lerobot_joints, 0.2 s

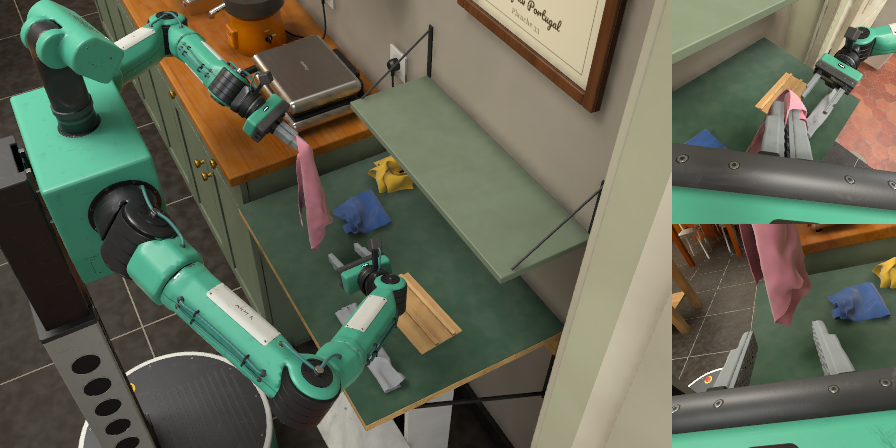R joints 51 64 -80 101 152 -49 -102, 500 -200 192, -2 95 -31, 100 1 -1, 56. L joints 72 45 -78 134 43 -46 43, 491 -3 380, 47 -75 -47, -84 -54 1, 2. Torso joints 756. Base. Camera 25 -1251 1504, 28 63 -72, 89 -45 -5
{"right_j1.pos": 51.3, "right_j2.pos": 63.8, "right_j3.pos": -80.0, "right_j4.pos": 100.5, "right_j5.pos": 152.5, "right_j6.pos": -48.6, "right_j7.pos": -102.1, "right_grip.pos": 51, "left_j1.pos": 72.3, "left_j2.pos": 44.8, "left_j3.pos": -78.0, "left_j4.pos": 134.5, "left_j5.pos": 43.1, "left_j6.pos": -46.3, "left_j7.pos": 43.4, "left_grip.pos": 2, "t1.pos": 756.0, "forward.pos": 0.0, "left.pos": 0.0, "turn_left.pos": 0.0}

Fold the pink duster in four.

{"right_j1.pos": 51.3, "right_j2.pos": 63.8, "right_j3.pos": -80.0, "right_j4.pos": 100.6, "right_j5.pos": 152.5, "right_j6.pos": -48.6, "right_j7.pos": -102.1, "right_grip.pos": 51, "left_j1.pos": 79.8, "left_j2.pos": 42.6, "left_j3.pos": -79.8, "left_j4.pos": 132.1, "left_j5.pos": 55.5, "left_j6.pos": -51.6, "left_j7.pos": 38.5, "left_grip.pos": 0, "t1.pos": 756.0, "forward.pos": 0.0, "left.pos": 0.0, "turn_left.pos": 0.0}
